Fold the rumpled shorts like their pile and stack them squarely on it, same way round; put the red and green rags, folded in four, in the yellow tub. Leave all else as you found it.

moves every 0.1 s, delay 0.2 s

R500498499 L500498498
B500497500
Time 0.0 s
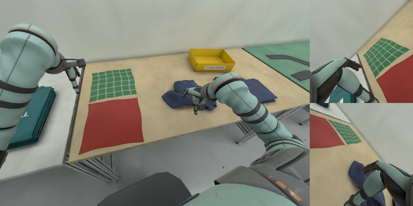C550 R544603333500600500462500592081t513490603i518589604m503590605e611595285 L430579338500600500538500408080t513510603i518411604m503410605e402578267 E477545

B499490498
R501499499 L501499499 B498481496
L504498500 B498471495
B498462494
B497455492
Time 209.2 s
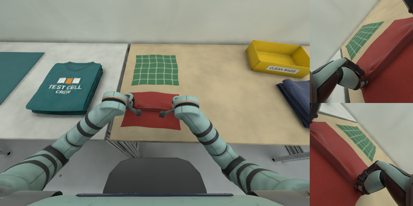C558 R525627321500600500507500600000t512532604i518540605m503540604e571622257 L472627325500600500493500400000t513466604i518455605m503459604e414614265 E500552

R501481499t505531483e495496512 L500481500
R500480500i497479488e493496511 L501481499
R500480499e488497508 L500480499
R501480499503500500500 L501480499502499500500
R502481500505499499500t505532483 L502481499505499500500
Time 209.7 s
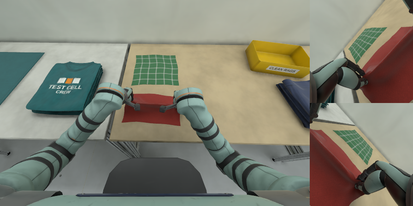C558 R525617321500600500507500600000t512532604i518540605m502539604e567621263 L473616325500600500493500400000t513466604i518455605m503459604e419614269 E500552

R504481502506498499500 L504481500507499500500e504497508
R505481504507498500500 L505481502507498500500e505496509
R506481506507498500500i497478487m502490494 L507481503506498500500e509497509
R508481507507498500500 L508481503507498500500
R510481508507499500500 L509482504507498500500
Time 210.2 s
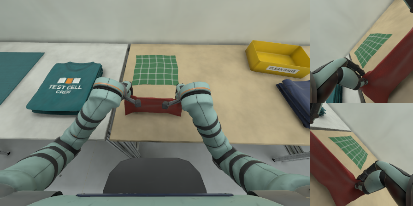C558 R527606323500599511504489599000t512532604i518540605m502539604e568619267 L474606326500599510496510401000t513466604i518455605m503459604e424613274 E500552

R510481508506499500500 L510481505507498500500
R509483509506498500500e510494509 L510483505506498500500
R508485509506498499500e512493509 L509485504505499500500
R507488506504499499500e512493507 L507488503504499500500
R505491503503499500500e510495505 L504491501503499500500
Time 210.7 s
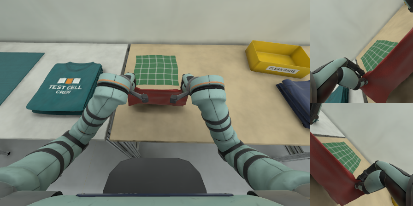C558 R532597329500597522501478597000t512532604i518540605m504539605e573615272 L479597330500598522499522402000t513466604i518455605m503459604e430611279 E500552

R502495501 L502495500502500500500
R500497500501500500500
R500498499
hold
hold
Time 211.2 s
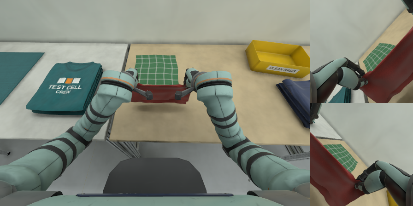C558 R533594331500597526500474597000t512532604i518540605m504539605e576614273 L481594331499597526500526403000t513466604i518455605m503459604e431610280 E500552

hold
hold
hold
hold
hold
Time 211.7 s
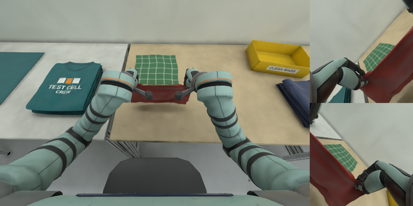C558 R534594331500597526500474597000t512532604i518540605m504539605e576614273 L481594331499597526500526403000t513466604i518455605m503459604e431610280 E500552

hold
hold
hold
R501498500 L501498499
R507498503 L507498503
R515499507 L515499508501500500500
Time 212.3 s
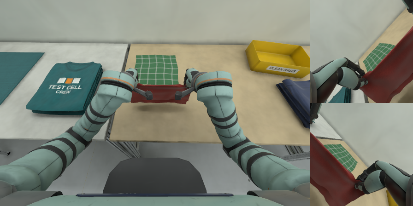C558 R534594331500597526500474597000t512532604i518540605m504539605e576614273 L481594331499597526500526403000t513466604i518455605m503459604e432610280 E500552

R526499513501500500500 L526499512e507487516
R534499517502500500500 L534498516502500499500
R539499519502500501500 L539499519502500499500
R541499520503500500500 L541499520502500500500
R541498519503500500500 L540498520503500500500e520477521
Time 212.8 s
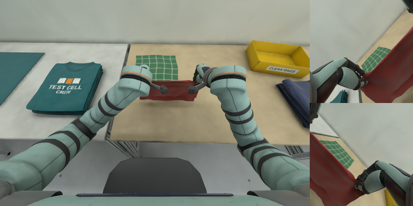C558 R549595339500596528500472596000t512532604i518540605m504539605e592609271 L496595339499596527500527404000t513466604i518455605m503459604e439603288 E500552

R539498518503500500500 L539498519503501499500
R536499517 L536499517503501499500
R535499516502500500500 L534499516503501499500
R533499515503500500500 L533499515
R531498514503500500500 L531498513503500499500e521479509
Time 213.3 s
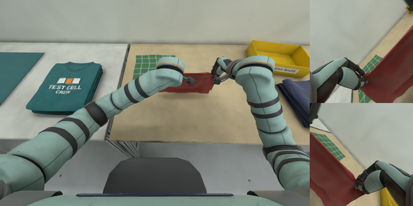C558 R570595350499595531500469595000t512532604i518540605m504539605e605603265 L518595350498595531500531405000t513466604i518455605m503459604e452592297 E500552

R529499512503501500500 L529498512e519479508
R526500511 L526499512502501499500
R524499510502500499500 L524499510503501499500
R522499509503500499500 L522499509503501499500e517480503
R520499508503500500500 L520499508503500499500e514476505
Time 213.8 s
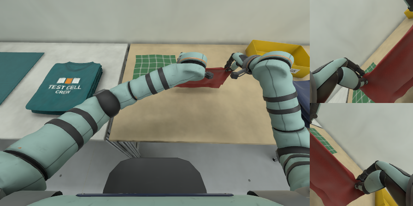C558 R586595357500594535500465594000t512532604i518540605m504539605e610600262 L534595357499594535500535406000t513466604i518455605m503459604e464581300 E500552

R518499507503500500500 L518499506e514476504
R515500505 L515500505502501499500e513479503
R513500504502500500500 L512499505502501499500e512481502
R510500503503500500500 L510500503502500499500e511485500
R508500502503501499500 L508500502502500500500e510489498
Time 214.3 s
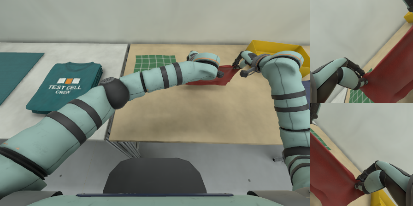C558 R596596362499592539500461592000t512532604i518540605m504539605e612599260 L544596362499592539500539408000t513466604i518455605m503459604e471570302 E500552

R505500501502501499500 L505499501502500500500e507492498
R502500500502500500500 L502500500502500499500e504494499
R500502499502500500500 L500503498502501499500e502497501
R499506497502500500500 L499506497502501500500e501498500
R499510496502500500500 L498510496502500500500e501499500
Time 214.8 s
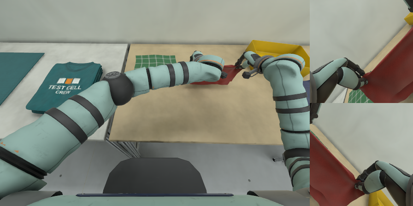C558 R599598363500590543500457590000t512532604i518539605m504539604e612600258 L547598363500591542500542409000t513466604i518455605m503459604e474566301 E500552

R499513495502500500500 L499513495e502498500
R499515494502500500500 L499514494501500500500e502498500
R499513493 L499513493502500500500e502498499
R499512491502500500500 L498512491502500500500e502497499
R499511490503500500500 L498511489502500500500e502498499
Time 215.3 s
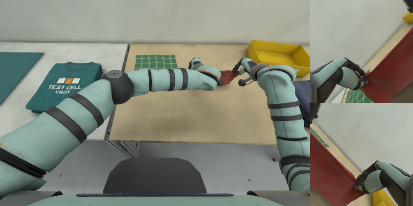C558 R599605361500589545500455589000t512532604i518539605m504539604e610605253 L547605361500589546500546411000t513466604i518455605m503459604e474565301 E500552

R499510488 L498510488502500500500e502502499
R499510487502500500500 L499510487502500500500
R499511486503500500500 L499511486502500500500
R499510485503500500500 L499510485502500500500
R499510485502500500500 L499510484502500500500
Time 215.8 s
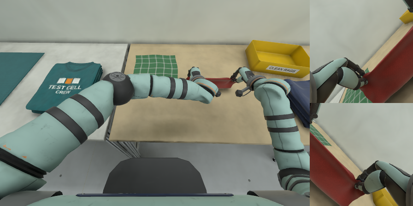C558 R599612355500587550500450587000t512532604i518539605m504539604e608609244 L547612355500587549500549413000t513466604i518455605m503459604e474567301 E500552

R499510486502500500500 L499510485502500500500
R499510486502500500500 L499510486502500500500
R499510486502500500500 L499511486502500500500
R500510486502500500500 L499510485502500500500
R500510485502500500500 L499510485502500500500
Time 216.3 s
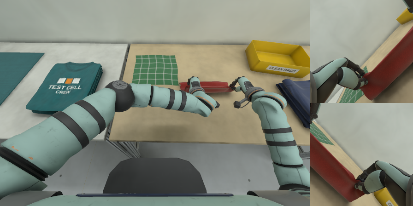C558 R599619347500585553500447585000t512532604i518539605m504539604e606612234 L547619347500585553500553415000t513466604i518455605m503459604e475573299 E500552

R499510485502500500500 L499509485502500500500
R499509486502500500500 L498509485502500500500
R499507486 L498508486
R499506486501500500500 L499507486501500500500
R499506486 L499506486
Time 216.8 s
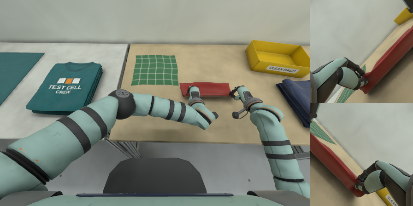C558 R599625340500583556501444583000t512532604i518539605m504539604e603614224 L547625340500583555500555417000t513466604i518455605m503459604e475579296 E500552

R499506486501499500500 L499505486501500500500
R499505487 L499505486
R499504487 L499504487
R499503488501500500500 L499504488501500500500e500512492
R500502489 L499502489e500513492
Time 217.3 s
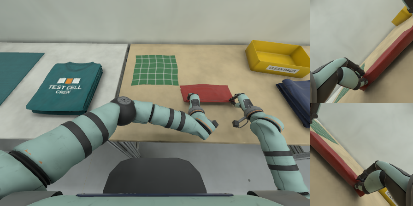C558 R599629333499582557500443582000t512532604i518539605m504539604e603613216 L547629333500582557500557418000t513466604i518455605m503459604e475585293 E500552

R500501491 L499501491
R499500494 L499501494
L499500497
R499499499 L499499498
hold
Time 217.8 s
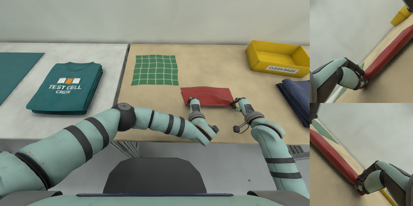C558 R599630329499582557500443582000t512532604i518539605m504539604e602612212 L547630329500582557500557418000t513466604i518455605m503459604e474589291 E500552

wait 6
R499497499t505529485i497482490m501492495 L499497499t504473485i498517491m501508495
R499496499t503516493i499496497m500502498 L499496499t502487494i499507497m501499499
R499496499t501498499i500512501m500512500 L499496499t500505500i499494500m501490501
R499496499t501491500i500515501m500515501 L499496499t500511501i500490501m501488501
Rt501488501i500514500m501514501 Lt500513501i500489500m501487500
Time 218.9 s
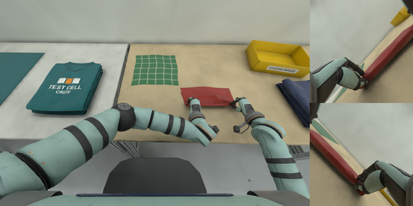C558 R599629329499582557500443582000t512533603i518544605m503544604e602612212 L547629329500582557499557418000t513466603i518454605m503455605e474589291 E500552

Rt500492501i500508500m501507501 Lt500509501i500493500m501493500
R499498499i500503500 L499498499t500503500i500498500
Ri500499500
Ri500499500 Lm500501500
Rt500501500
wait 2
